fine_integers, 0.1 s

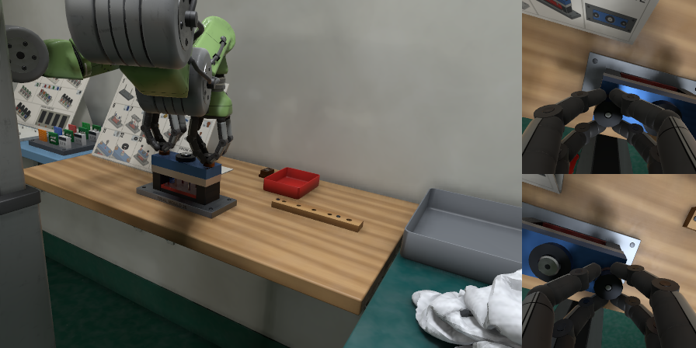R 397 -31 129, 0 0 -100, 32 -95 0, 9, tips 19 -16 146, 18 10 148, -18 8 147, -18 -8 148. L 398 109 128, 0 0 -100, 23 -97 0, 2, tips 19 7 146, 18 -11 146, -18 -10 146, -18 11 146. Base. Camera -312 -575 388, 82 47 -32, 51 -86 7
39664,-3076,12929,-30967,-5069,37,914,1862,-1554,14623,1842,960,14784,-1842,811,14745,-1842,-811,14789,39787,10935,12821,-31177,-3680,-60,237,1911,735,14614,1842,-1102,14609,-1842,-997,14588,-1842,1116,14602,0,0,0

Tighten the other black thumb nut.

39661,-3036,12877,-31291,2300,37,0,1862,-454,14223,1842,-740,13884,-1842,-789,13945,-1842,989,13889,39875,10935,12869,-31186,3701,-52,0,1864,165,14371,1842,-11,14153,-1842,-29,14172,-1842,16,14202,-11,-3,1
